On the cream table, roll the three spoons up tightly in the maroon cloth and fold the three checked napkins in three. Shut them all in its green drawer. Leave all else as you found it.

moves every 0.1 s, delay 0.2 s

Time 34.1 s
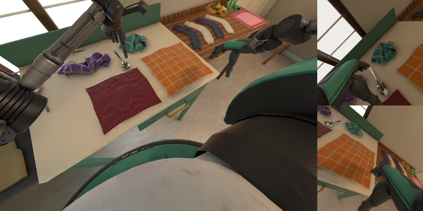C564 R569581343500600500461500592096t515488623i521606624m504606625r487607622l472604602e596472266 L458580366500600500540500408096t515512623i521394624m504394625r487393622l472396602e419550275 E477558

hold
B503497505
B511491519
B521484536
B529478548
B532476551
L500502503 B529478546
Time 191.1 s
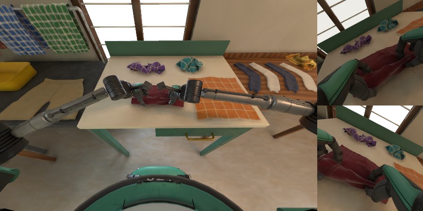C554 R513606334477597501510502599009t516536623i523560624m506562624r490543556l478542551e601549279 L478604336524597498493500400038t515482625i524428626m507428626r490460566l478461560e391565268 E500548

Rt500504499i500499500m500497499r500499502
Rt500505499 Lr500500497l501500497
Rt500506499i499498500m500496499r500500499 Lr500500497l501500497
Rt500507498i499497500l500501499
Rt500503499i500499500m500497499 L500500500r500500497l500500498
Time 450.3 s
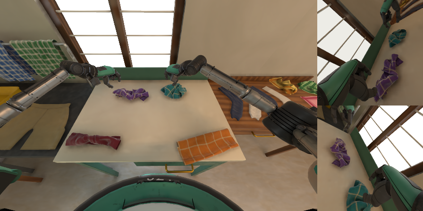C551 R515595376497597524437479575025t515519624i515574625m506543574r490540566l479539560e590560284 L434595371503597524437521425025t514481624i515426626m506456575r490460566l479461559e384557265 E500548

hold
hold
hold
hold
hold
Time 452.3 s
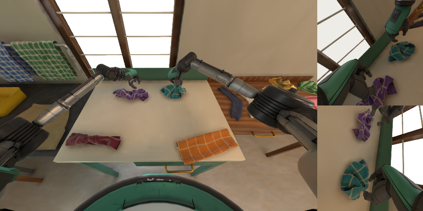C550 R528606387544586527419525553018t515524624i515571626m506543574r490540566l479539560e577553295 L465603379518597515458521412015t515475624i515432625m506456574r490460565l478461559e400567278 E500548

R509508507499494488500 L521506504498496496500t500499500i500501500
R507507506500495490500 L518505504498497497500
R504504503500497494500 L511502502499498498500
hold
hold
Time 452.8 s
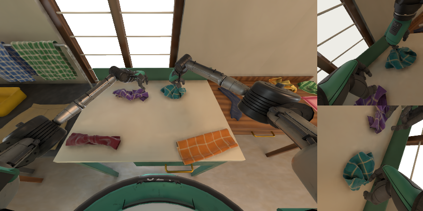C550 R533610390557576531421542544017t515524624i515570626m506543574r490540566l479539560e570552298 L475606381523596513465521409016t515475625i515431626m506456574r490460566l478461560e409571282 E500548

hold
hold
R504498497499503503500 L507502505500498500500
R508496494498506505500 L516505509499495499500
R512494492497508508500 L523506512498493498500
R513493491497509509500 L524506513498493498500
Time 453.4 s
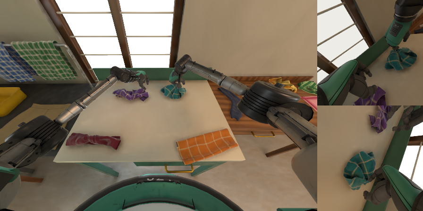C550 R534610390558575531421543544017t515525624i515570626m506543574r490540566l479539560e571552298 L477607382523596513467521408016t515475625i515432626m506456574r490460566l478461560e411571283 E500548

R514492490497510510500 L525507514499492498500
R514492489496511511500 L526507514499492498500t500501500i500499500
R516492488496512512500 L525508514499492497500
R517492487495512513500e523498490 L524508514499493498500
R517493486495511514500 L522508512499494498500
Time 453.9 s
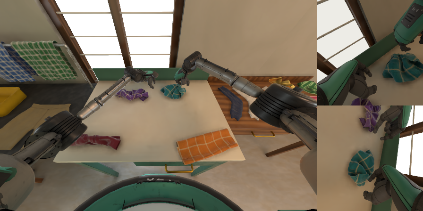C550 R540607385549585518423533555017t515525624i515570626m506543574r490540566l479539560e579552294 L489611388525596513479519404016t515475625i515432626m506456574r490460566l478461560e424572288 E500548

R517492487495511514500 L520508510499495499500
R516493486495511514500 L515508508500496499500
R515493486495511515500 L512507506
R515495486496510515500 L508508504500499500500
R515496487496510515500 L507507503
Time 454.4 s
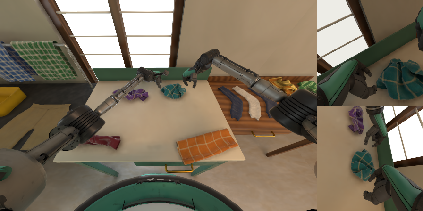C550 R547604378532595504428521566017t515525624i515570626m506543574r490540566l479539560e591552288 L499614394527595514489517402017t515476625i515431626m506456575r490460566l478461560e438570292 E500548

R514496487496509514500 L505507502
R512497487496508514500 L505506501
R511497488497506513500 L503505501
R510497489497506512500 L502505501
R508498491498505511500 L501504500
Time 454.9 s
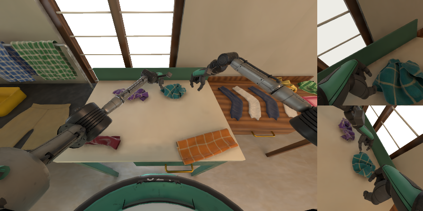C550 R553601370504600493438508578017t515525624i515570626m506543574r490540566l479539560e600554279 L504619396527595514490517402017t515476625i515431626m506456575r490460566l478461560e444569293 E500548

R506499492498504510500 L501503500
R504500495 L500502500
R502500498499501502500
R500500500
hold
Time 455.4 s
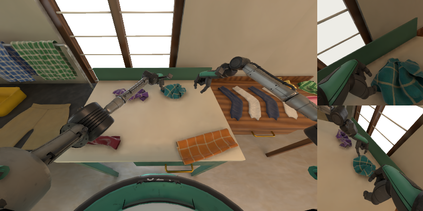C550 R556600366486599490443500582017t515525624i515570626m506543574r490540566l479539560e605555273 L504621396527595514490517402017t515476625i515431626m506456575r490460566l478461560e445569293 E500548

hold
L500504500499500500500
L500508501497500500500
L500511502497500500500e509490505
L500511502497500499500e509489505
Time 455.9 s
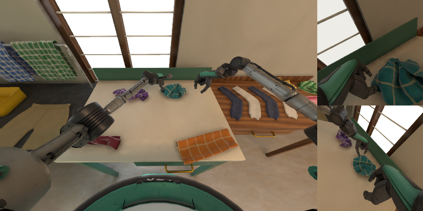C550 R556600366486598490443500582017t515525624i515570626m506543574r490540566l479539560e605555273 L504621396527595514490517402017t515476625i515431626m506456575r490460566l478461560e446568293 E500548

L500511502497499500500e512488505
L500510502497499500500
L500505501498500500500
hold
hold
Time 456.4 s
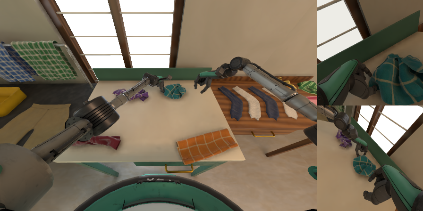C550 R556601366486598490443500582017t515525624i515570626m506543574r490540566l479539560e605555273 L504627397527596508491511401017t515476625i515431626m506456575r490460566l478461560e452563295 E500548

L499500500
hold
hold
hold
hold
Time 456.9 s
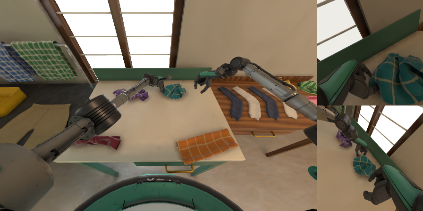C550 R556601366486598490443500582017t515525624i515570626m506543574r490540566l479539560e605555273 L504628397527596507491510401017t515476625i515431626m506456575r490460566l478461560e453563295 E500548

Lt500498500i500502500
hold
Li500503499
Lt500494499i500507499m500500499r500500499l501500499
L500500500t500498500i500503500m499500500r500500501l501500500e498496502
Lt500498500i500501500r500500501e498496503
Lt500494499i500504499m500500499r500500499l500500499
Lt501489497i501510497m501500497r500500497l500500497
Lt501489497i501510497
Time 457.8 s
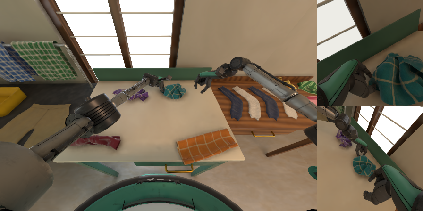C550 R556601366486598490443500582017t515525624i515570626m506543574r490540566l479539560e605555273 L504628397527596508491510401010t515471624i516436625m506456574r490460566l479461560e452562296 E500548

Li501507498m500500497r500500497l501500497
Lt500496499m500500497r500500497
Lm500500497l501500498
Lt500496499i500503499m500500497r500500497l500500498e499497502
Lm500500497l500500498
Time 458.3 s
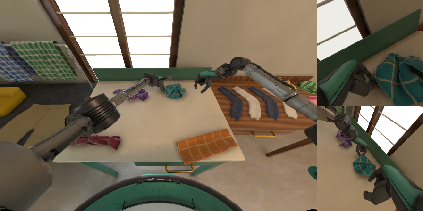C550 R556601366486598490443500582017t515525624i515570626m506543574r490540566l479539560e605555273 L504628397527596508491510401000t516461622i517445623m507456570r490460562l479461556e452562296 E500548

Li501504499m500500497r500500497l500500498
L500501499t500496499m500500497l500499498
Lm500500497r499499498
Lt500495499l500499499
Li500505499m500499498l500499499e499496502
